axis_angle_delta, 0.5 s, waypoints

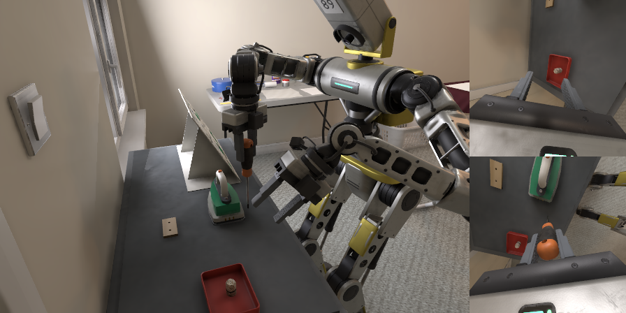R 481 80 243, 0 0 -100, -94 -35 0, 32. L 515 253 195, 68 -21 -70, -67 20 -71, 57. Base. Camera 783 717 574, -35 -83 -43, -91 41 -4

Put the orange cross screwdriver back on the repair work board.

right position: 0.0 0.1 0.0; rotation: 0.67 0.30 0.68 0.3; gripper: 0.0
left position: -0.5 -1.2 0.8; rotation: 0.38 -0.37 -0.85 33.9
base: 0.0 0.0 0.0
